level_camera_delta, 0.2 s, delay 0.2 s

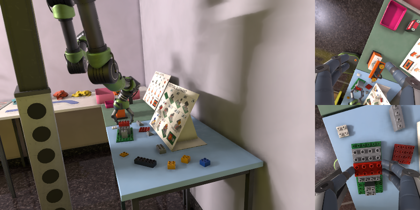R -227 419 1225, 0 99 13, 99 -1 14, 57, tips 0 -36 145, 12 38 147, -12 38 146. L -453 128 1640, 0 100 0, 82 0 57, 84, tips 0 51 146, 12 -50 147, -12 -50 147. Base. Camera 492, -2 26 97, 100 6 0

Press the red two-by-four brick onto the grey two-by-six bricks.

R500506499500500500485t500525494i500477495m500477495 L500500500500500500501t500500500i500500500m500500500 B500500500
